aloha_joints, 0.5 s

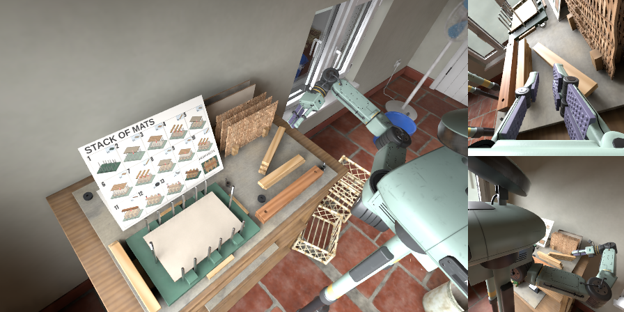R joints 63 86 -77 81 -33 101 -48, 682 -36 126, -35 81 -47, 86 8 -50, 21. Torso joints 619. Base. Camera 63 650 891, 54 -36 -76, -45 -89 11
[1.100, 1.500, -1.343, 1.417, -0.570, 1.763, -0.835, 0.17, 0.619, 0.000, 0.000, 0.000]

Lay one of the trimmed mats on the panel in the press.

[0.865, 1.439, -1.312, 0.950, -0.423, 1.981, -1.370, 0.17, 0.618, 0.000, 0.000, 0.000]
